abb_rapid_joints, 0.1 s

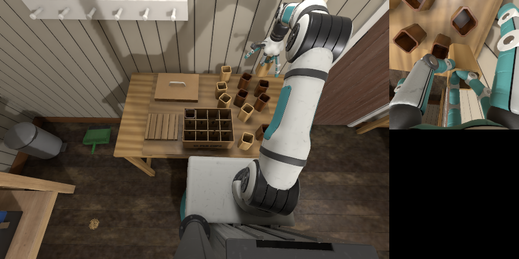R joints 13 50 69 0 60 28, 719 -155 235, 2 -1 -100, 75 -66 2, 7, tips 0 -11 144, 94 -31 142, 6 10 144, -6 10 144, -95 -31 142. Torso joints 759. Base. Camera 5 188 903, 42 2 -91, 4 -100 0
MoveAbsJ [13.1,49.7,68.5,-0.4,60.5,28.1], vmax, fine, tool0;
g_MoveTo 6.8;
Set_thumb [0.0,-10.7,144.3];
Set_index [94.4,-30.8,142.4];
Set_middle [5.9,10.2,143.9];
Set_ring [-5.9,10.2,144.0];
Set_little [-94.8,-30.9,142.2];
Set_torso [758.8];
Set_base [0.0,0.0,0.0];

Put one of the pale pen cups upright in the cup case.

MoveAbsJ [10.9,41.6,81.9,-1.2,55.1,31.3], vmax, fine, tool0;
g_MoveTo 0.3;
Set_thumb [0.0,0.1,137.0];
Set_index [89.4,-28.8,145.4];
Set_middle [1.3,2.3,138.6];
Set_ring [-1.6,2.2,138.8];
Set_little [-88.8,-28.9,145.2];
Set_base [0.0,-0.1,0.0];
